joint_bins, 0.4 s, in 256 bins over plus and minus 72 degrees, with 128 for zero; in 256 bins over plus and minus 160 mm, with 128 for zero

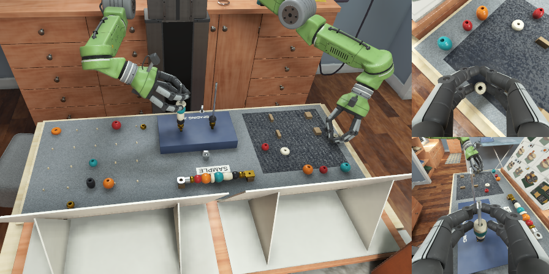R joints 10 -24 85 33 99 -112 40, 519 -46 168, 16 87 -47, 98 -18 0, 0, tips 18 -7 146, 18 6 146, -18 19 147, -18 -20 146. L joints 40 30 32 22 67 -103 29, 599 438 37, 37 -44 -82, -77 -64 0, 0, tips 18 5 146, 18 -8 147, -18 -17 146, -18 17 147. Torso joints 796. Base. Camera 1249 -132 757, -69 16 -71, 16 99 6

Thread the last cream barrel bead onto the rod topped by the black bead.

128 128 127 126 127 130 125 0 128 127 128 128 129 128 128 128 128 128 128 128 128 128 129 127 128 129 127 1 128 129 129 128 128 128 128 128 128 128 128 128 135 128 128 128
